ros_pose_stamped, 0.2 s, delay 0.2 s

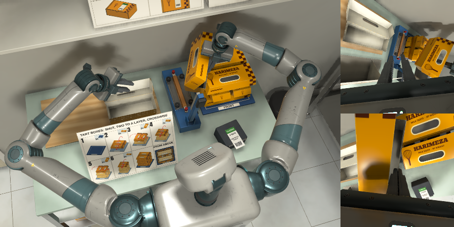R 668 -244 314, 9 13 -99, -41 -90 -15, 1. L 629 131 365, 29 -58 -76, 39 -66 65, 22. Base. Camera -165 203 1578, 45 -15 -88, -26 -97 3
right_pose: {position: {x: 0.6680, y: -0.2435, z: 0.3137}, orientation: {x: -0.974, y: 0.214, z: -0.029, w: 0.071}}
right_gripper: {position: 0.0009}
left_pose: {position: {x: 0.6290, y: 0.1312, z: 0.3648}, orientation: {x: 0.907, y: 0.240, z: 0.071, w: 0.338}}
left_gripper: {position: 0.0220}
base: {forward: 0.0000, left: 0.0000, turn_left: 0.000}

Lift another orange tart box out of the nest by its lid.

right_pose: {position: {x: 0.7149, y: -0.3413, z: 0.2804}, orientation: {x: -0.996, y: 0.047, z: -0.010, w: 0.072}}
right_gripper: {position: 0.0000}
left_pose: {position: {x: 0.6865, y: 0.1828, z: 0.2782}, orientation: {x: 0.955, y: 0.174, z: 0.028, w: 0.239}}
base: {forward: -0.0001, left: 0.0001, turn_left: 0.000}
